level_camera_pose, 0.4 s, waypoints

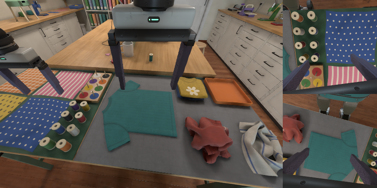R 19 188 221, 0 100 0, -100 0 0, 128. L -401 297 308, 0 100 0, -100 0 0, 128. Base. Head 0 46. Camera 1258, 0 72 70, 100 0 0
R505547305500600500400500500128 L400574327500600500400500500128 B500500500 E500500

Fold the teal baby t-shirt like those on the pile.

B500500437 E500501
